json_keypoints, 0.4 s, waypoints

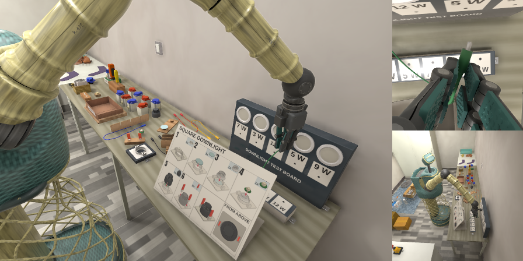R 811 -563 269, 11 -2 -99, -27 -96 -1, 11. Base. Camera 203 -853 685, 51 68 -53, 81 -58 4
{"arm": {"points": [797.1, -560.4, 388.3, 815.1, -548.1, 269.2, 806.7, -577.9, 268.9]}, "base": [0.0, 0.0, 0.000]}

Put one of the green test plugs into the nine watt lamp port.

{"arm": {"points": [802.9, -601.7, 338.4, 803.3, -591.1, 218.4, 804.9, -611.0, 218.4]}}
